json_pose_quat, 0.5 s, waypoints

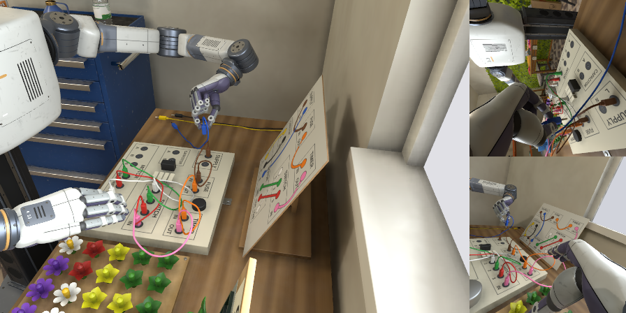R 463 -207 187, 4 56 -82, 67 60 44, 96, tips 15 -12 123, 21 106 124, 4 106 125, -13 107 122, -28 104 102. L 507 202 159, 26 -71 -66, 94 35 -1, 0, tips 15 -36 124, 17 -57 125, 7 -45 62, -11 -43 56, -22 -42 51. Base. Camera 850 -546 661, -26 76 -60, 94 34 2
{"right": {"position": [0.463, -0.207, 0.187], "rotation": [0.087, -0.348, -0.889, -0.283], "gripper": 0.096, "thumb": [0.015, -0.012, 0.123], "index": [0.021, 0.106, 0.124], "middle": [0.004, 0.106, 0.125], "ring": [-0.013, 0.107, 0.122], "little": [-0.028, 0.104, 0.102]}, "left": {"position": [0.507, 0.202, 0.159], "rotation": [0.337, 0.516, 0.750, -0.240], "gripper": 0.000, "thumb": [0.015, -0.036, 0.124], "index": [0.017, -0.057, 0.125], "middle": [0.007, -0.045, 0.062], "ring": [-0.011, -0.043, 0.056], "little": [-0.022, -0.042, 0.051]}, "base": [0.000, 0.000, 0.000]}

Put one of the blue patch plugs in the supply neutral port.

{"left": {"position": [0.506, 0.202, 0.083], "rotation": [0.341, 0.520, 0.745, -0.241], "thumb": [0.017, -0.048, 0.120], "index": [0.018, -0.043, 0.120], "middle": [0.006, -0.045, 0.063], "ring": [-0.010, -0.044, 0.056]}}
